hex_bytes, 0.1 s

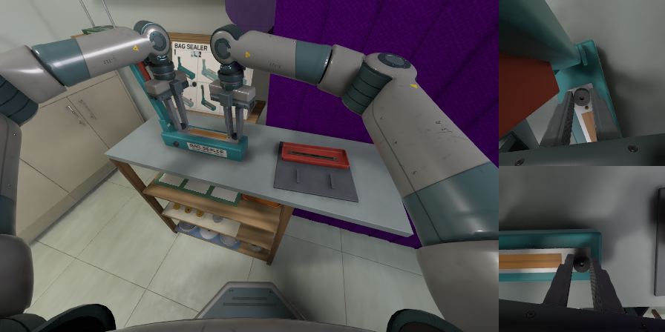R -50 354 480, 0 100 0, 89 0 -45, 25. L -256 354 543, 0 100 0, 45 0 89, 26. Base. Camera 449, 0 74 68, 100 0 0

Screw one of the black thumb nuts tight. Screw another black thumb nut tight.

8008008007FF801A36FF9800800800801802A37FF2800800800
